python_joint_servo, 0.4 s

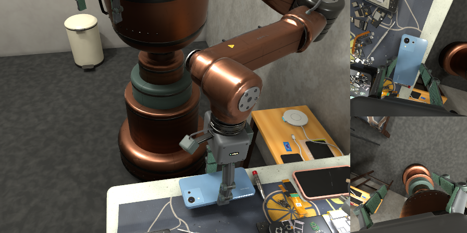R joints 94 28 -62 111 -85 100 -78, 350 54 236, 0 0 -100, 0 -100 0, 138. L joints 24 75 -20 97 76 -90 -23, 529 579 45, 1 0 -100, -67 -75 -1, 74. Torso joints 332. Camera 897 726 603, -60 -43 -68, -59 81 0
right.servo_j([1.647, 0.493, -1.083, 1.935, -1.475, 1.738, -1.359])
right.gripper.move(0.138)
left.servo_j([0.423, 1.315, -0.343, 1.697, 1.332, -1.565, -0.396])
left.gripper.move(0.074)
torso.move(0.332)

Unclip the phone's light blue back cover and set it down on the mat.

right.servo_j([1.647, 0.494, -1.083, 1.936, -1.475, 1.737, -1.358])
left.servo_j([0.414, 1.290, -0.363, 1.679, 1.303, -1.537, -0.404])
left.gripper.move(0.058)
